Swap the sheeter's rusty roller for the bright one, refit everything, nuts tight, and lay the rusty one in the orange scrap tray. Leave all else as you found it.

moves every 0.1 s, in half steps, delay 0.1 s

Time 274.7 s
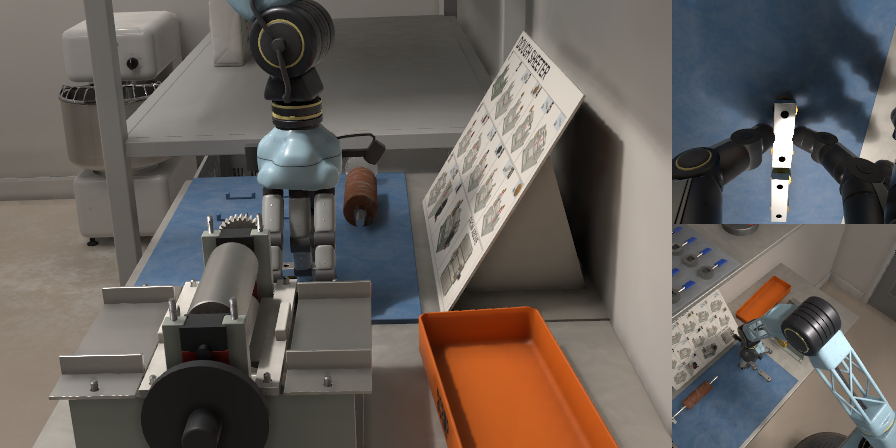C520 R485614530500600500495500400014t500480676i530606671m500517678r470605671e421449546

R499430498499458498500
R498414501498446501500i500495503r500496502
R500400497498436501500i500497501r500496501
R497388490500426500500
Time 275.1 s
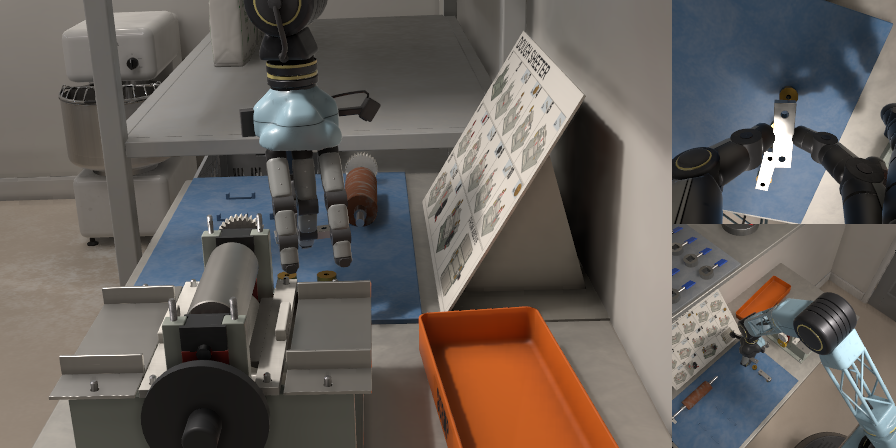C520 R485600530501600500522500403014t500480676i530599675m500517678r470597675e413440543

R494382477501420502500
R491382461501420502500i500498501
R491398441500422500500
R486420422500424500500
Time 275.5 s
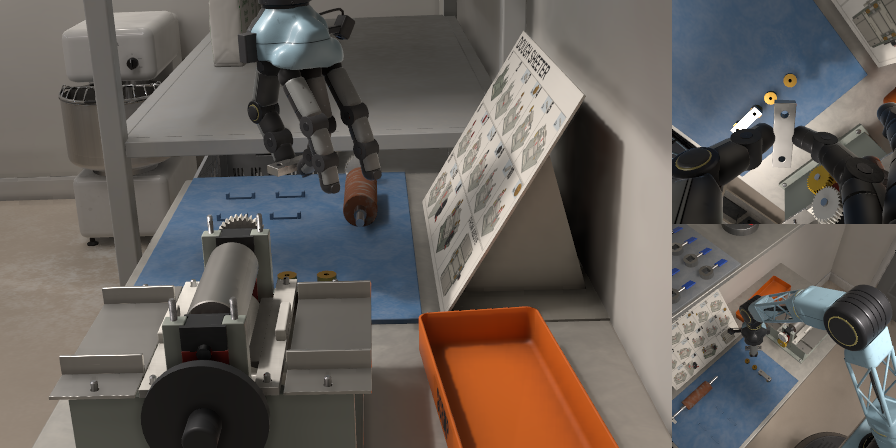C520 R484576525501600500571499430014t500480676i530596676m500517678r470594676e399429535

R482446407498426501500
R483470399500428503500
R481488397501430502500
R480498393500430500500
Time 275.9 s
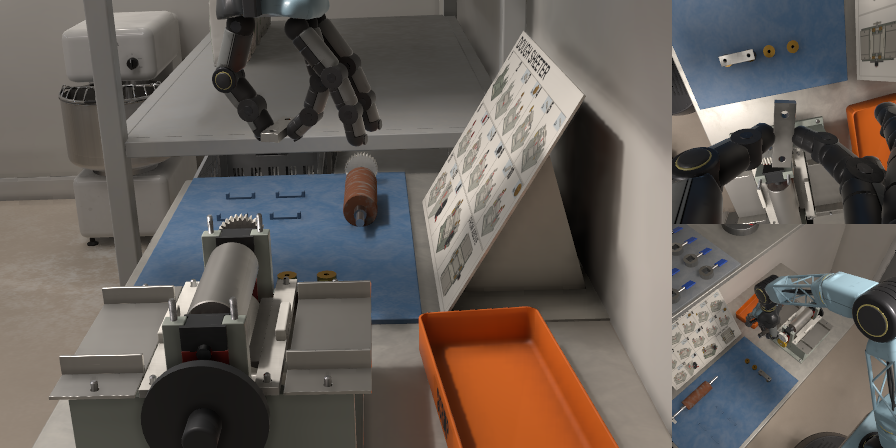C520 R481564507500600500597500477014t500480676i530595677m500517678r470594676e390424523

R480498388499428498500e480510427
R480498388498428501500e478514425
R478500389498428501500
R481500390499426498500
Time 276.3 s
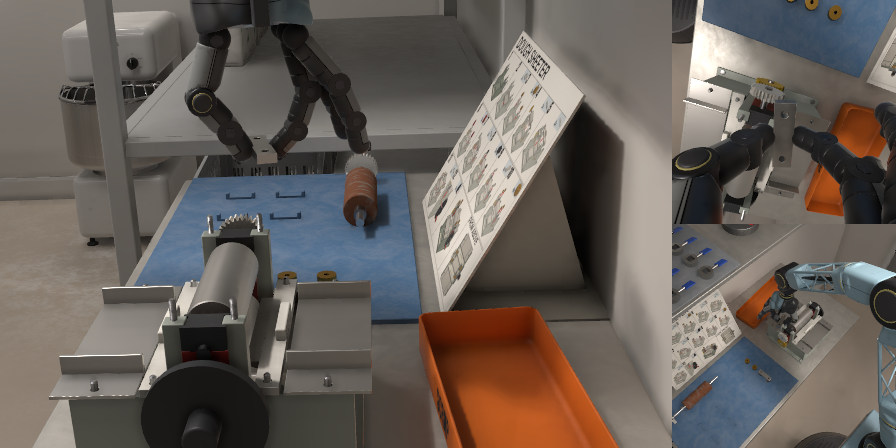C520 R477563484500600500596500529014t500480676i530594677m500517678r470594676e386427508

R478498389499426498500
R477500388497428500500
R478502389498428501500
R482504394500430500500
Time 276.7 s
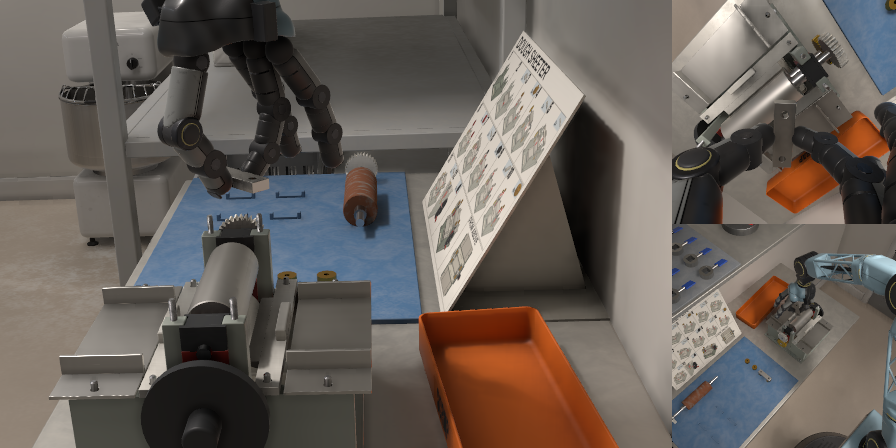C520 R473563461500600500567500574014t500480676i530594677m500517678r470594676e381431493

R482510401499434498500
R485518417499442498500
R489526442499454498500
R493530462497466500500
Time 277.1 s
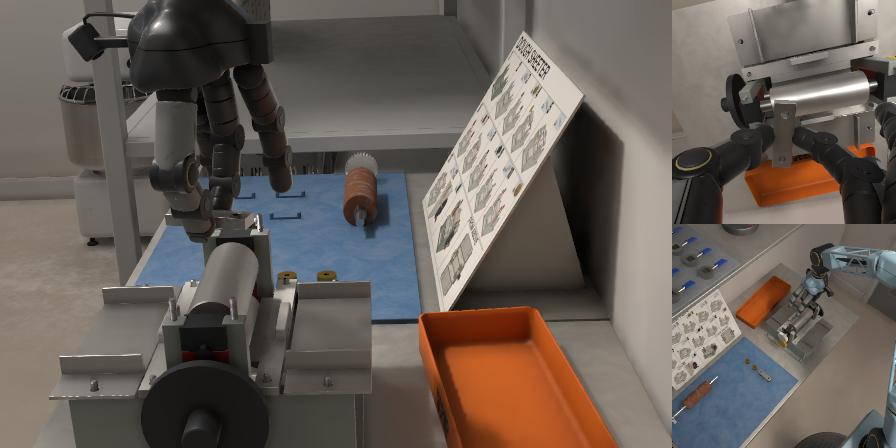C520 R469566440500600500524500597014t500480676i530594677m500517679r470594676e377437479

R495526481497478500500
R499516493500486500500
R499508498500494500500
hold
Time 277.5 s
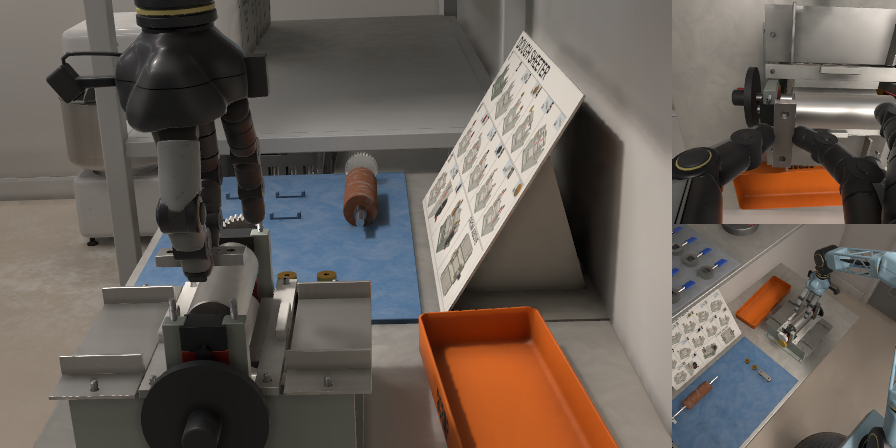C520 R468571435500600500506500600014t500480676i530594677m500517679r470594676e377441474

hold
hold
hold
R501502494
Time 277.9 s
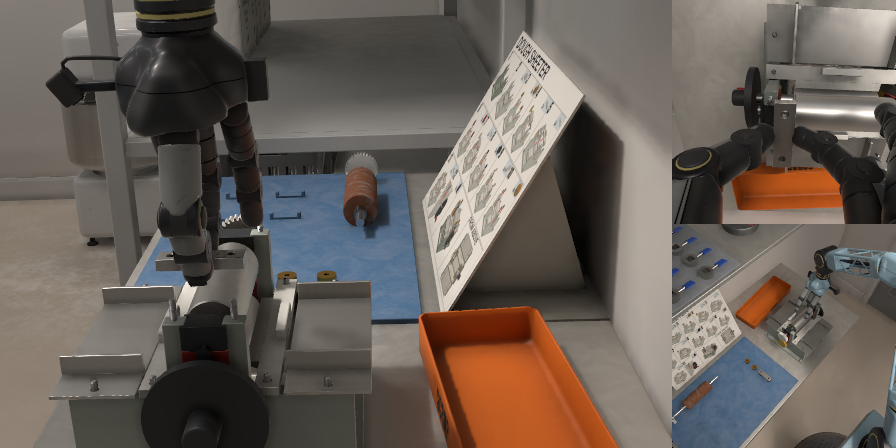C520 R468571435500600500505500600014t500480676i530594677m500517679r470594676e377441474

R500506487500498500500
R499514480
R499520480
R500518487
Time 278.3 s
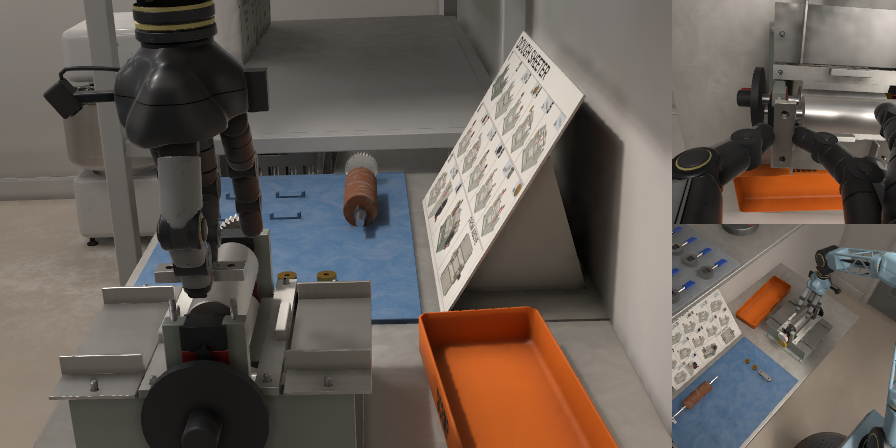C520 R468574432500600500504500600014t500480676i530594677m500517679r470594676e378443472

R499510496
R500504500
R500504500
R500508500
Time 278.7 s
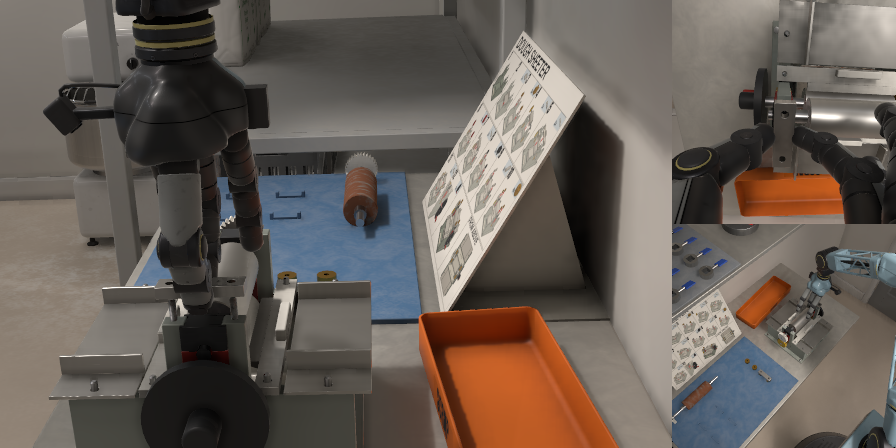C520 R468576431500600500504500600014t500480676i530594677m500517679r470594676e378445471

R500510500
R500510500
R500512500
R500512500
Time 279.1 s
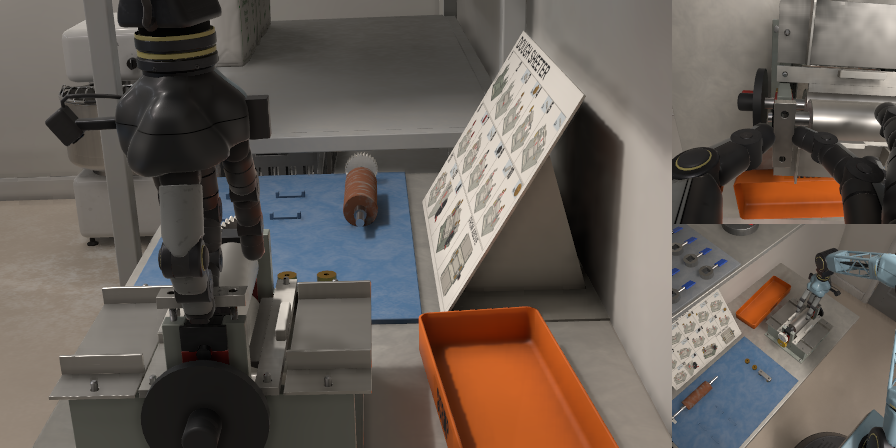C520 R468578431500600500504500600014t500480676i530594677m500517679r470594676e379446470

R498512501
R498510501
R500508500
hold
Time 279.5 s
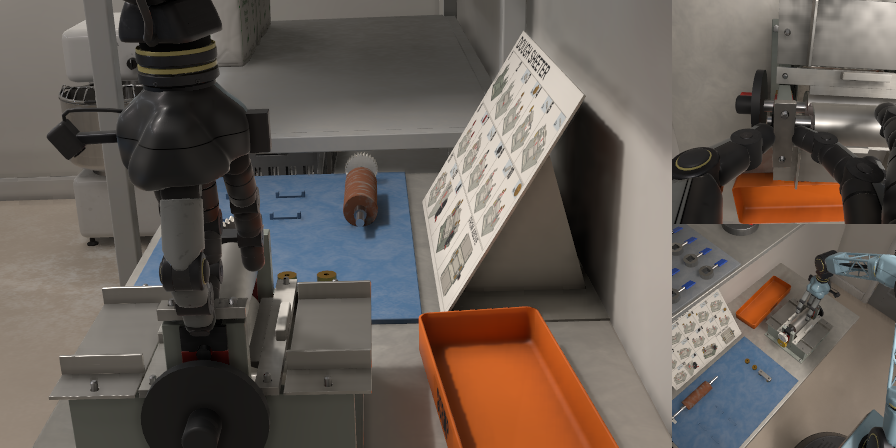C520 R468581431500600500504500600014t500480676i530594677m500517679r470594676e380447469

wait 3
Rt500510496m500481492
Rt500504499m500494498
Rt500499500m500501500
hold
Rt500499500
Rt500499500m500500499
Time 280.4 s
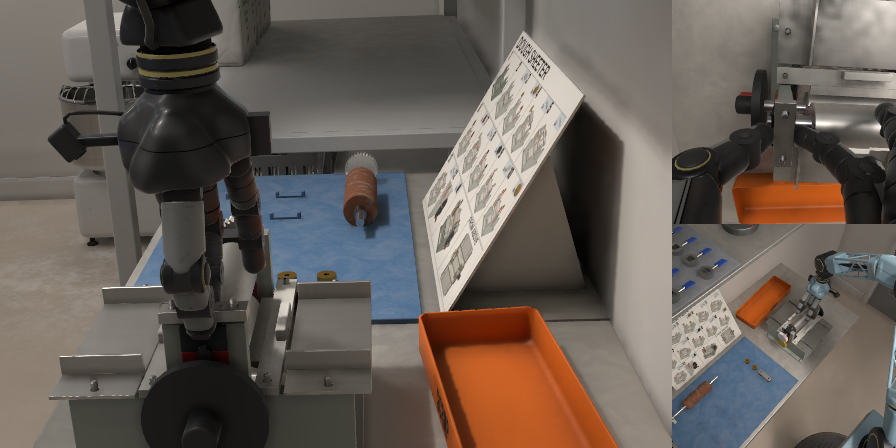C520 R468581431500600500504500600017t500478676i530594677m500519679r470594676e380447469

Rt500497499i500504498m500503499r500504498
Rt500493499i500513493m500507499r500512494
Rt500494500i500517491r500516491
Rt500497500i500516490m500504500r500520488
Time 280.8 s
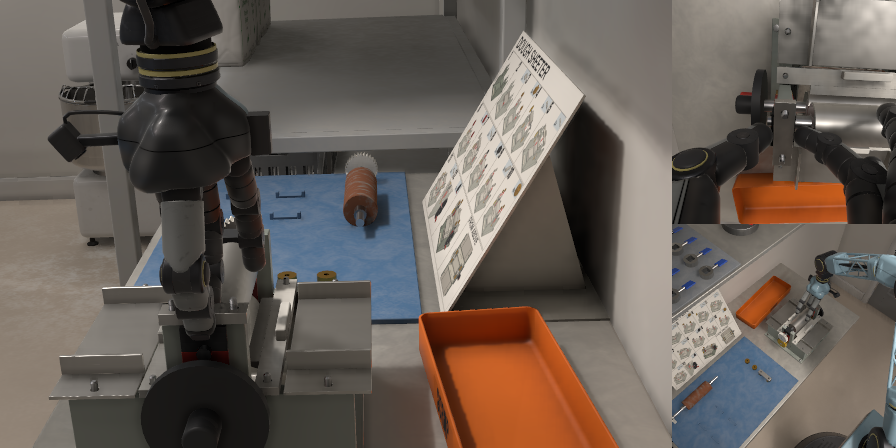C520 R468581431500600500504500600022t500475676i530598675m500521678r470598674e380447469

Rt500500501i500516489
Rt500501500i500513490r500514490
Ri500511492r500510493
Rm500502501
